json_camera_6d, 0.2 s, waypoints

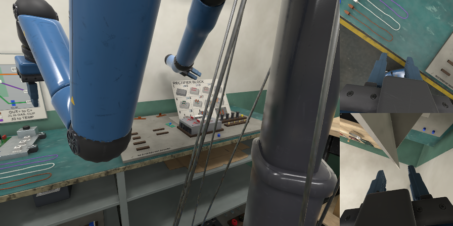R 195 -262 1176, 87 44 23, -36 25 90, 46. L -365 -39 485, -32 79 52, 65 -22 73, 38. Base. Camera 386, -1 -96 -28
{"right": {"position": [0.195, -0.262, 1.176], "rotation": [-0.338, 0.864, -0.372, -0.362, 0.246, 0.899], "gripper": 0.046}, "left": {"position": [-0.365, -0.039, 0.485], "rotation": [-0.693, -0.567, 0.446, 0.649, -0.219, 0.729], "gripper": 0.038}, "base": [0.000, 0.000, 0.000]}

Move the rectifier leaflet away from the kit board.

{"right": {"position": [0.196, -0.261, 1.176], "rotation": [-0.338, 0.865, -0.371, -0.361, 0.245, 0.900], "gripper": 0.046}, "left": {"position": [-0.365, -0.039, 0.484], "rotation": [-0.693, -0.567, 0.446, 0.649, -0.220, 0.729], "gripper": 0.038}, "base": [0.000, 0.000, 0.000]}
